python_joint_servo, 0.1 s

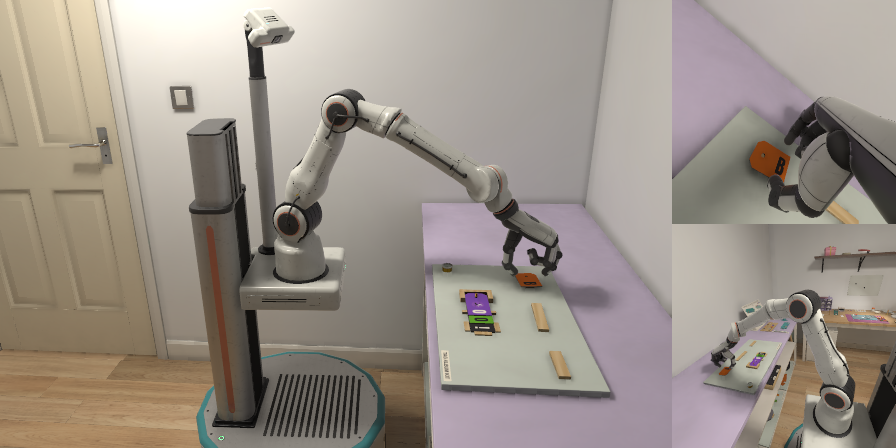R joints 18 20 99 17 32 -46, 703 -146 54, 0 -1 -100, 100 2 0, 38, tips 22 26 166, 21 107 168, 9 62 105, -14 57 94, -31 55 84. Torso joints 352. Base. Camera 324 -1571 770, -9 92 -37, 100 8 -3
arm.servo_j([0.318, 0.350, 1.728, 0.290, 0.559, -0.807])
arm.gripper.move(0.038)
arm.move_thumb(0.022, 0.026, 0.166)
arm.move_index(0.021, 0.107, 0.168)
arm.move_middle(0.009, 0.062, 0.105)
arm.move_ring(-0.014, 0.057, 0.094)
arm.move_little(-0.031, 0.055, 0.084)
torso.move(0.352)
base.move(0.000, 0.000, 0.000)

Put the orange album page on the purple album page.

arm.servo_j([0.320, 0.365, 1.751, 0.343, 0.524, -0.852])
arm.move_little(-0.030, 0.055, 0.084)
